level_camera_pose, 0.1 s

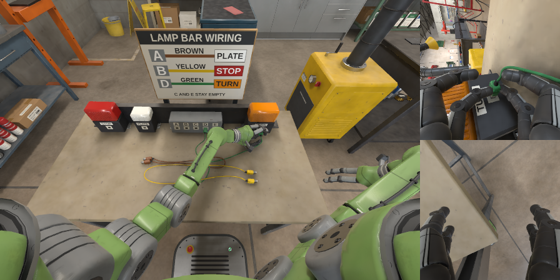R 510 592 209, -2 99 11, 84 8 -54, 126, tips 18 -74 147, 18 74 147, -18 74 147, -18 -74 147. L 249 623 477, 88 35 31, -33 93 -13, 32, tips 18 24 131, 18 -24 130, -18 -1 140, -18 23 149. Base. Head 0 54. Camera 1500, 0 81 58, 100 0 0
R628648302498599511584508446126t500500500i500500500m500500500r500500500 L562656369588535531467593487032t500500500i500500500m500500500r500500500 B500500500 E500500

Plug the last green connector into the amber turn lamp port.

L563656370588536531467593487032m500513492r500486496
